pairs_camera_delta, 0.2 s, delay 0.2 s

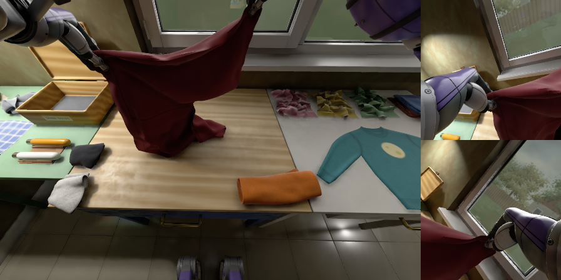R 113 -361 379, -16 14 98, -42 -91 6, 0, tips 16 39 125, 19 53 126, 4 49 126, -12 47 122. L -259 -186 334, 11 26 96, 43 86 -28, 0, tips 14 -37 125, 20 -51 126, 4 -48 126, -13 -47 121. Base. Head 0 53. Camera 1297, 0 -61 -80

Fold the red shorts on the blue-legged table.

R: position x=-2 y=+1 z=+2 rotation rx=+0.0 ry=-0.1 rz=+0.0 thumb thumb_x=+1 thumb_y=+24 thumb_z=-10 index index_x=+1 index_y=-14 index_z=-6 middle middle_x=+1 middle_y=-7 middle_z=-4 ring ring_x=+0 ring_y=+1 ring_z=+0 | L: position x=-2 y=+2 z=+2 rotation rx=-0.1 ry=+0.2 rz=-0.2 thumb thumb_x=+3 thumb_y=-23 thumb_z=-9 index index_x=+0 index_y=+14 index_z=-6 middle middle_x=+1 middle_y=+8 middle_z=-4 ring ring_x=+0 ring_y=+0 ring_z=+0
